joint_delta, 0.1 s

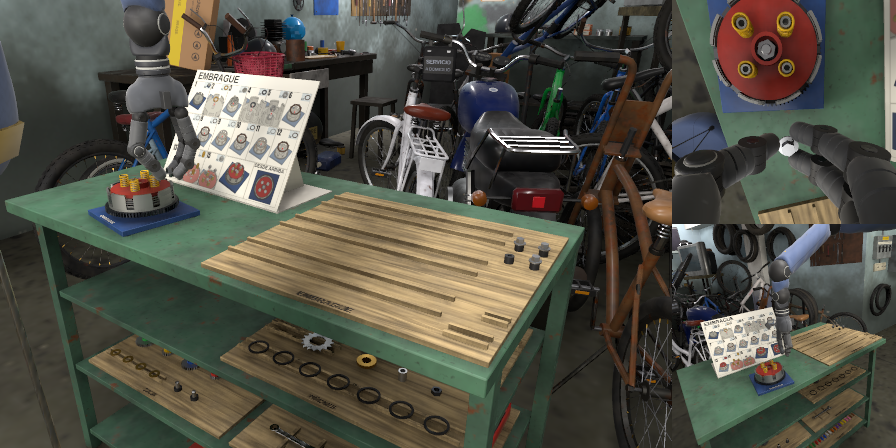R joints 99 11 -119 100 -63 3 -146, 706 60 122, 1 -1 -100, 80 -60 2, 8, tips 0 -16 177, 15 15 178, -15 16 178. Torso joints 790. Base. Camera -170 -511 403, 90 24 -37, 25 -97 0

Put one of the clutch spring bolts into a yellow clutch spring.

R498453505465501515451492t500507497i500495498m500493497 B500500500
